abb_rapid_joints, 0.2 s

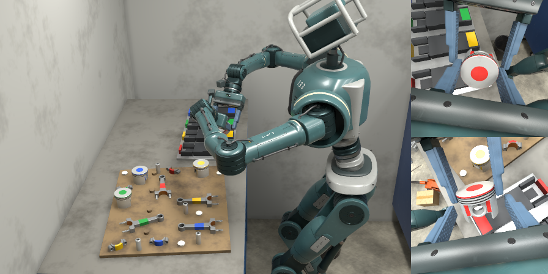R joints 80 43 -79 119 88 -57 -5, 410 -13 142, 13 63 -76, 98 -19 2, 80. L joints 81 44 -82 107 118 -55 -53, 415 15 150, -13 -75 -65, -97 23 -8, 57. Torso joints 390. Base. Camera 16 1644 1025, 24 -84 -48, -97 -25 -4
T_ROB_R: MoveAbsJ [80.0,43.4,-79.3,119.4,87.9,-56.7,-5.2], vmax, fine, tool0;
T_ROB_R: g_MoveTo 80.0;
T_ROB_L: MoveAbsJ [81.0,43.6,-82.3,106.9,117.9,-55.2,-53.0], vmax, fine, tool0;
T_ROB_L: g_MoveTo 57.2;
Set_torso [389.9];
Set_base [0.0,0.0,0.0];

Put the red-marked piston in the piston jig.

T_ROB_R: MoveAbsJ [79.7,43.0,-79.6,119.1,87.3,-56.4,-5.1], vmax, fine, tool0;
T_ROB_L: MoveAbsJ [81.0,43.6,-82.3,107.0,117.9,-55.2,-53.0], vmax, fine, tool0;
T_ROB_L: g_MoveTo 47.2;
